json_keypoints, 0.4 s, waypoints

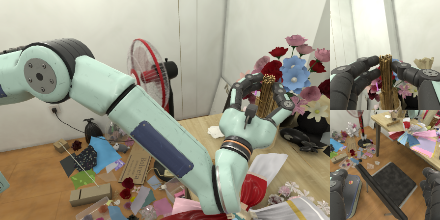R 528 -74 1031, 3 75 -66, 100 2 7, 152, tips 0 -92 177, 15 90 178, -15 90 178. L 706 711 1076, 2 95 30, 100 1 -8, 21, tips 0 23 176, 15 -20 178, -15 -20 178. Camera 786 193 1346, -50 66 -56, 83 56 -8
{"right": {"points": [524.7, -164.0, 1109.7, 442.2, -75.7, 1024.7, 614.0, -71.8, 1036.6], "thumb": [0.0, -91.8, 176.7], "index": [15.2, 90.1, 178.2], "middle": [-15.2, 90.1, 178.2]}, "left": {"points": [704.2, 596.7, 1040.3, 726.2, 711.3, 1074.9, 685.9, 711.0, 1078.0], "thumb": [0.0, 23.2, 176.0], "index": [15.2, -19.8, 177.9], "middle": [-15.2, -19.8, 178.0]}}

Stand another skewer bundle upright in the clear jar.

{"right": {"points": [524.5, -164.1, 1109.8, 442.0, -75.8, 1024.7, 613.9, -71.8, 1036.8]}, "left": {"points": [699.1, 667.5, 1007.1, 705.9, 782.2, 1044.2, 679.9, 780.9, 1043.9], "thumb": [0.0, 3.4, 168.6], "index": [15.2, -5.2, 172.5], "middle": [-15.2, -3.9, 172.0]}}
